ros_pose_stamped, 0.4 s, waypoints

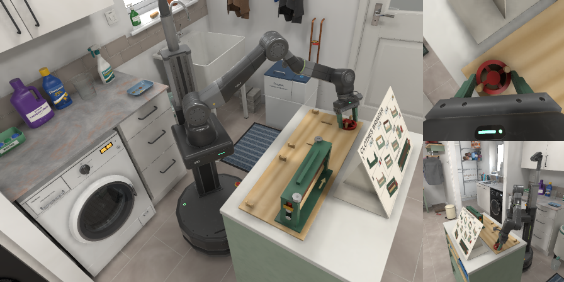R 302 671 27, 34 2 -94, 8 -100 0, 75. Base. Camera 1128 -175 937, -74 15 -66, 33 93 -15
pose: {position: {x: 0.3021, y: 0.6714, z: 0.0270}, orientation: {x: -0.984, y: -0.037, z: -0.174, w: 0.005}}
gripper: {position: 0.0752}
base: {forward: 0.0000, left: 0.0000, turn_left: 0.000}

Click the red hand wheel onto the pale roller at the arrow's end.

pose: {position: {x: 0.3021, y: 0.6713, z: 0.0312}, orientation: {x: -0.984, y: -0.038, z: -0.172, w: 0.006}}
gripper: {position: 0.0653}
